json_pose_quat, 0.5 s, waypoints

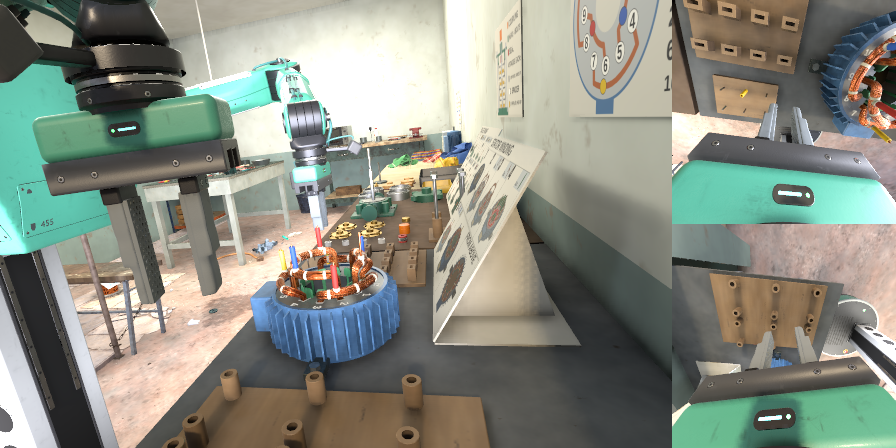R 568 -342 1033, 1 0 -100, -96 -26 -1, 32. L 522 176 941, 2 -2 -100, -1 -100 2, 21. Base. Camera 749 -570 1122, -25 94 -23, 97 22 -13
{"right": {"position": [0.568, -0.342, 1.033], "rotation": [0.003, -0.795, 0.607, -0.003], "gripper": 0.032}, "left": {"position": [0.522, 0.176, 0.941], "rotation": [0.009, 1.000, -0.007, 0.009], "gripper": 0.021}, "base": [0.000, 0.000, 0.000]}

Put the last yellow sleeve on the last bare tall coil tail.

{"right": {"position": [0.568, -0.341, 1.033]}, "left": {"position": [0.500, 0.263, 0.875], "rotation": [0.006, 1.000, -0.003, 0.002]}}
